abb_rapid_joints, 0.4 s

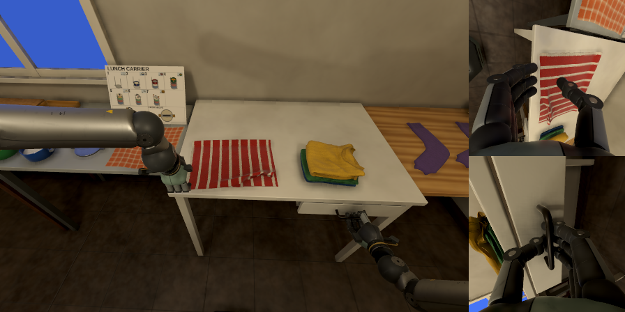R joints 39 59 -118 75 57 -18 -92, 535 -464 747, 93 0 -36, -36 1 -93, 0, tips 0 -1 140, 23 0 143, 0 10 146, -23 2 143. L joints 97 41 -112 116 -66 -26 -15, 553 192 948, 41 3 -91, 91 5 41, 32, tips 0 26 145, 23 -24 146, 0 -24 146, -23 -24 147. Torso joints 785. Base. Head 2 47. Camera 135 1 1511, 68 2 -73, 3 -100 0
T_ROB_R: MoveAbsJ [38.7,59.1,-118.2,74.9,56.8,-18.4,-92.3], vmax, fine, tool0;
T_ROB_R: g_MoveTo 0.0;
T_ROB_R: Set_thumb [0.0,-1.3,140.0];
T_ROB_R: Set_index [23.0,0.5,143.2];
T_ROB_R: Set_middle [0.0,9.5,146.3];
T_ROB_R: Set_ring [-23.0,1.7,143.5];
T_ROB_L: MoveAbsJ [97.4,41.4,-111.7,116.0,-66.4,-26.1,-14.8], vmax, fine, tool0;
T_ROB_L: g_MoveTo 32.0;
T_ROB_L: Set_thumb [0.0,25.7,145.2];
T_ROB_L: Set_index [23.0,-23.8,146.5];
T_ROB_L: Set_middle [0.0,-24.0,146.5];
T_ROB_L: Set_ring [-23.0,-24.0,146.7];
Set_torso [785.1];
Set_base [0.0,0.0,0.0];
Set_head [1.7,46.9];

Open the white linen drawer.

T_ROB_R: MoveAbsJ [37.7,60.1,-118.6,76.6,58.6,-18.5,-93.6], vmax, fine, tool0;
T_ROB_R: Set_thumb [0.0,13.0,132.2];
T_ROB_R: Set_index [23.0,-5.9,140.3];
T_ROB_R: Set_middle [0.0,-6.0,139.8];
T_ROB_R: Set_ring [-23.0,-4.6,140.5];
T_ROB_L: MoveAbsJ [97.5,41.4,-111.7,116.1,-66.5,-26.2,-14.7], vmax, fine, tool0;
T_ROB_L: g_MoveTo 32.3;
T_ROB_L: Set_thumb [0.0,25.8,145.1];
T_ROB_L: Set_index [23.0,-23.9,146.4];
T_ROB_L: Set_middle [0.0,-24.5,146.6];
T_ROB_L: Set_ring [-23.0,-23.6,146.5];
Set_base [-0.2,0.0,0.0];
